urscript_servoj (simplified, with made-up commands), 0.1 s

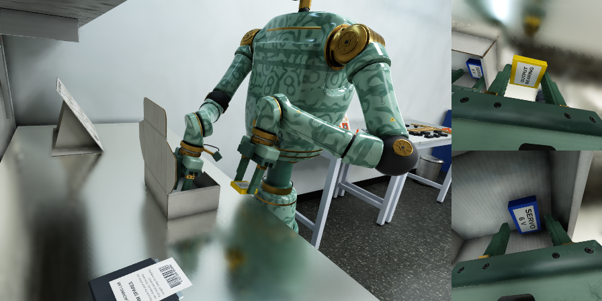R joints 40 -10 -59 61 46 -99 86, 456 68 960, 25 0 -97, -1 100 0, 63. L joints 12 44 -39 132 69 -118 94, 327 219 1036, 27 -1 -96, -1 100 -1, 53. Torso joints 529. Base. Camera 721 748 1353, -49 -81 -33, -87 49 10
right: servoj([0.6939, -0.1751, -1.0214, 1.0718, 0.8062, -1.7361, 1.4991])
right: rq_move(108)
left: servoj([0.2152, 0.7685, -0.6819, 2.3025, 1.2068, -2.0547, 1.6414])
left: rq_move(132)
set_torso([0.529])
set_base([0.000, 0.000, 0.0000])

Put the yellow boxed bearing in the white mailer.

right: servoj([0.6422, -0.1418, -0.9305, 1.3303, 0.9022, -2.0459, 1.6203])
left: servoj([0.2974, 0.6542, -0.7494, 2.2451, 1.2594, -2.1799, 1.7322])
left: rq_move(145)
set_base([0.000, 0.000, -0.0001])
